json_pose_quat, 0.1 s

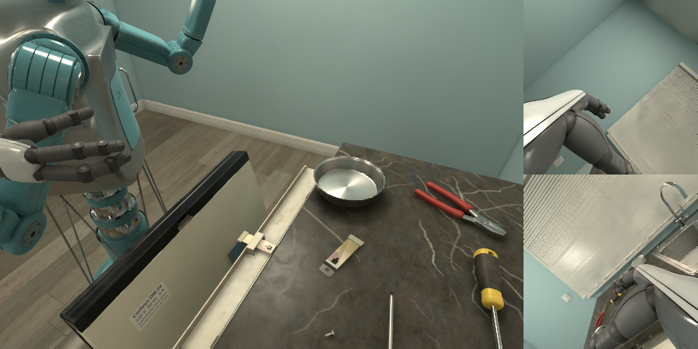R 181 -478 340, 92 40 -4, 40 -92 -5, 96, tips 15 -12 123, 21 106 124, 4 106 125. L 566 110 445, 1 -100 9, -100 -1 -8, 96, tips 15 12 123, 21 -106 124, 4 -106 125. Camera 293 -885 546, 19 76 -62, 96 -28 -4
{"right": {"position": [0.181, -0.478, 0.340], "rotation": [0.159, -0.710, -0.130, -0.674], "gripper": 0.096, "thumb": [0.015, -0.012, 0.123], "index": [0.021, 0.106, 0.124], "middle": [0.004, 0.106, 0.125]}, "left": {"position": [0.566, 0.110, 0.445], "rotation": [0.499, 0.458, -0.493, 0.546], "gripper": 0.096, "thumb": [0.015, 0.012, 0.123], "index": [0.021, -0.106, 0.124], "middle": [0.004, -0.106, 0.125]}}

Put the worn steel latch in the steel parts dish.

{"right": {"position": [0.180, -0.478, 0.364], "rotation": [0.159, -0.710, -0.129, -0.674]}, "left": {"position": [0.564, 0.111, 0.471], "rotation": [0.499, 0.458, -0.494, 0.546]}}
